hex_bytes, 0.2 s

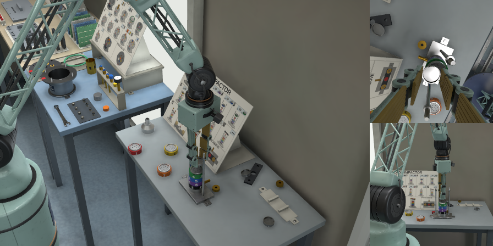R 48 1042 1162, 1 100 1, -70 1 -71, 37. Camera 2047, 0 61 79, 100 0 0

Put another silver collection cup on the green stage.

807867856800800800D10
